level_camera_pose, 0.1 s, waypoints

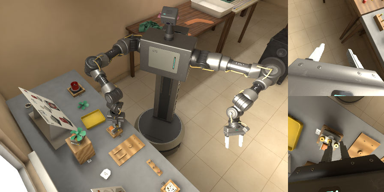R -167 1126 770, 0 100 0, 99 0 -12, 24. L 551 1060 585, 8 82 -57, -99 0 -13, 73. Base. Camera 1216, 1 73 68, 100 -1 0
R458782442500600500599500488024 L638765396508582443401500487073 B500500500

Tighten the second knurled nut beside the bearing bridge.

R458780442500600500600500499024
